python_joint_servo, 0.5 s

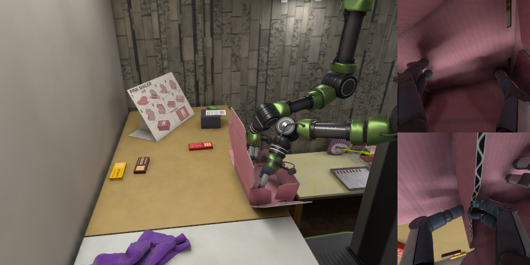R joints -13 -4 88 -32 -78 -66, 498 -172 25, 28 20 -94, -3 98 20, 0, tips 0 -6 127, 12 8 131, -12 8 130. L joints -40 4 76 -43 -74 -65, 489 -21 19, 25 -18 -95, 53 85 -2, 122, tips 0 70 145, 12 -70 145, -12 -67 147. Torso joints 755. Base. Camera 809 766 643, -11 -90 -43, -99 14 -4
right.servo_j([-0.224, -0.065, 1.537, -0.563, -1.355, -1.151])
right.gripper.move(0.000)
right.move_thumb(0.000, -0.006, 0.127)
right.move_index(0.012, 0.008, 0.131)
right.move_middle(-0.012, 0.008, 0.130)
left.servo_j([-0.699, 0.078, 1.327, -0.750, -1.291, -1.135])
left.gripper.move(0.122)
left.move_thumb(0.000, 0.070, 0.145)
left.move_index(0.012, -0.070, 0.145)
left.move_middle(-0.012, -0.067, 0.147)
torso.move(0.755)
base.move(0.000, 0.000, 0.000)

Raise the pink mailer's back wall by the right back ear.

right.servo_j([-0.221, -0.058, 1.510, -0.560, -1.346, -1.149])
right.move_thumb(0.000, 0.000, 0.124)
right.move_index(0.012, -0.002, 0.123)
right.move_middle(-0.012, 0.001, 0.126)
left.servo_j([-0.706, 0.093, 1.264, -0.771, -1.277, -1.085])
left.gripper.move(0.119)
left.move_thumb(0.000, 0.068, 0.146)
left.move_index(0.012, -0.067, 0.147)
torso.move(0.754)
